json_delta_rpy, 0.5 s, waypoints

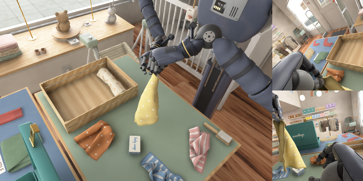R 345 -157 991, 49 70 -52, 87 -33 37, 23, tips 15 21 124, 15 73 125, 6 43 74, -10 40 66, -22 39 60. L 477 -21 1153, 20 -17 -97, -74 62 -26, 0, tips 14 -38 125, 17 -51 126, 6 -45 63, -10 -43 56, -22 -42 51. Base. Camera 872 329 1604, -46 -51 -72, -76 65 3

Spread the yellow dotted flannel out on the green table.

{"right": {"position": {"x": 3.1, "y": 22.5, "z": 2.3}, "rotation": {"roll": 10.3, "pitch": 10.0, "yaw": -10.3}, "grip": 0.23, "thumb": {"thumb_x": 0.0, "thumb_y": 0.7, "thumb_z": 0.0}, "index": {"index_x": -0.6, "index_y": -0.2, "index_z": 0.0}, "middle": {"middle_x": -0.1, "middle_y": 0.1, "middle_z": 0.0}, "ring": {"ring_x": -0.1, "ring_y": 0.1, "ring_z": 0.6}, "little": {"little_x": 0.2, "little_y": -0.3, "little_z": 0.2}}, "left": {"position": {"x": -0.5, "y": 0.0, "z": 0.3}, "thumb": {"thumb_x": 3.1, "thumb_y": -19.5, "thumb_z": -7.3}, "index": {"index_x": 3.8, "index_y": 18.9, "index_z": -7.7}, "middle": {"middle_x": 0.0, "middle_y": 0.3, "middle_z": 0.1}, "ring": {"ring_x": -0.1, "ring_y": -0.3, "ring_z": -0.2}, "little": {"little_x": 0.5, "little_y": 0.5, "little_z": 0.5}}, "base": {"forward": -0.1, "left": 0.0, "turn_left": 0.0}}
